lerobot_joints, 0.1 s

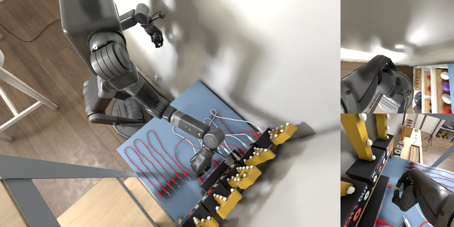R joints 20 10 50 90 -47 -96 108, 263 -643 89, 24 -36 -90, -94 -34 -11, 1, tips 18 35 106, 19 56 108, 7 45 62, -10 43 56, -22 42 51. L joints -16 12 -18 141 5 -100 89, 261 114 110, 3 -64 -77, -54 -66 53, 8, tips 18 -31 106, 18 -63 108, 7 -44 74, -10 -41 66, -21 -39 60. Torso joints 362. Base. Camera 77 -608 940, 13 33 -94, 95 -30 3
{"right_j1.pos": 20.4, "right_j2.pos": 9.7, "right_j3.pos": 49.7, "right_j4.pos": 89.8, "right_j5.pos": -46.5, "right_j6.pos": -96.3, "right_j7.pos": 107.9, "right_grip.pos": 1, "right_thumb_x.pos": 18.0, "right_thumb_y.pos": 34.9, "right_thumb_z.pos": 106.2, "right_index_x.pos": 18.9, "right_index_y.pos": 56.3, "right_index_z.pos": 108.5, "right_middle_x.pos": 6.6, "right_middle_y.pos": 45.2, "right_middle_z.pos": 62.5, "right_ring_x.pos": -9.7, "right_ring_y.pos": 42.7, "right_ring_z.pos": 55.9, "right_little_x.pos": -21.9, "right_little_y.pos": 42.0, "right_little_z.pos": 50.5, "left_j1.pos": -15.6, "left_j2.pos": 12.0, "left_j3.pos": -18.0, "left_j4.pos": 140.6, "left_j5.pos": 4.8, "left_j6.pos": -100.1, "left_j7.pos": 88.7, "left_grip.pos": 8, "left_thumb_x.pos": 17.5, "left_thumb_y.pos": -30.7, "left_thumb_z.pos": 106.3, "left_index_x.pos": 18.2, "left_index_y.pos": -63.0, "left_index_z.pos": 108.2, "left_middle_x.pos": 6.5, "left_middle_y.pos": -43.7, "left_middle_z.pos": 73.7, "left_ring_x.pos": -9.8, "left_ring_y.pos": -40.6, "left_ring_z.pos": 65.9, "left_little_x.pos": -21.3, "left_little_y.pos": -38.8, "left_little_z.pos": 59.5, "t1.pos": 361.9, "forward.pos": 0.0, "left.pos": 0.0, "turn_left.pos": 0.0}

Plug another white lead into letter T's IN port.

{"right_j1.pos": 19.6, "right_j2.pos": 12.4, "right_j3.pos": 49.8, "right_j4.pos": 89.7, "right_j5.pos": -43.4, "right_j6.pos": -94.2, "right_j7.pos": 102.1, "right_grip.pos": 0, "right_thumb_x.pos": 18.9, "right_thumb_y.pos": 40.8, "right_thumb_z.pos": 103.8, "right_index_x.pos": 19.8, "right_index_y.pos": 50.6, "right_index_z.pos": 105.6, "right_middle_x.pos": 6.6, "right_middle_y.pos": 45.2, "right_middle_z.pos": 62.4, "right_ring_x.pos": -9.9, "right_ring_y.pos": 42.1, "right_ring_z.pos": 56.2, "right_little_x.pos": -21.3, "right_little_y.pos": 41.3, "right_little_z.pos": 51.0, "left_j1.pos": -15.6, "left_j2.pos": 12.0, "left_j3.pos": -18.0, "left_j4.pos": 140.6, "left_j5.pos": 4.8, "left_j6.pos": -100.1, "left_j7.pos": 88.7, "left_grip.pos": 8, "left_thumb_x.pos": 18.0, "left_thumb_y.pos": -30.7, "left_thumb_z.pos": 106.1, "left_index_x.pos": 18.2, "left_index_y.pos": -63.7, "left_index_z.pos": 108.2, "left_middle_x.pos": 6.5, "left_middle_y.pos": -43.0, "left_middle_z.pos": 73.7, "left_ring_x.pos": -9.9, "left_ring_y.pos": -40.3, "left_ring_z.pos": 65.2, "left_little_x.pos": -21.1, "left_little_y.pos": -38.8, "left_little_z.pos": 59.7, "t1.pos": 361.9, "forward.pos": -0.1, "left.pos": 0.3, "turn_left.pos": 0.0}
